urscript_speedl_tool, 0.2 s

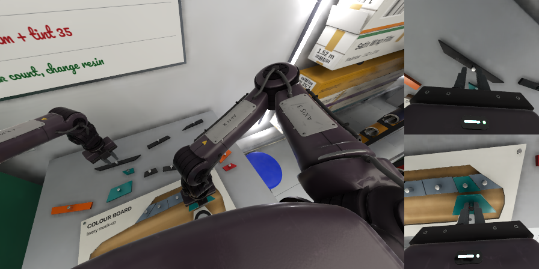R -11 585 129, 0 100 0, 91 -1 41, 11. L -435 603 306, 0 100 0, 64 0 77, 24. Base. Camera 642, 0 79 61, 100 0 0

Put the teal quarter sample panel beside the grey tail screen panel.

speedl(in_tool([0.003, -0.002, 0.002, 0.00, 0.00, 0.00]), a=5) # right
rq_move(254) # right
speedl(in_tool([0.000, 0.000, 0.000, 0.00, 0.00, 0.00]), a=5) # left
rq_move(200) # left
set_base([0.000, 0.000, 0.00])
